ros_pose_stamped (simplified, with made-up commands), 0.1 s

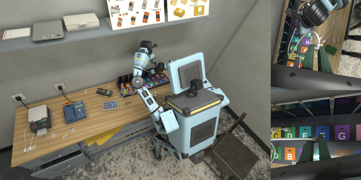R 668 10 940, 44 21 -87, 20 -97 -13, 12. L 564 97 1235, -1 -42 -91, -100 0 1, 10. Base. Camera -238 676 2036, 54 -30 -78, -40 -91 6
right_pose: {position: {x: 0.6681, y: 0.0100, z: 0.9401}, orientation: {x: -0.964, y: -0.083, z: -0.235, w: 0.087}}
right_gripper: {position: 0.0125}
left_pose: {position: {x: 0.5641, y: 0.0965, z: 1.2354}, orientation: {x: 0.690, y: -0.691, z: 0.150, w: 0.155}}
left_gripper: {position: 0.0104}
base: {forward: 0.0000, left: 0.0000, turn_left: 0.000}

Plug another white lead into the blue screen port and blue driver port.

right_pose: {position: {x: 0.6944, y: 0.0106, z: 0.9088}, orientation: {x: -0.963, y: -0.023, z: -0.269, w: 0.028}}
right_gripper: {position: 0.0000}
left_pose: {position: {x: 0.5860, y: 0.1021, z: 1.2174}, orientation: {x: 0.690, y: -0.691, z: 0.150, w: 0.154}}
left_gripper: {position: 0.0000}
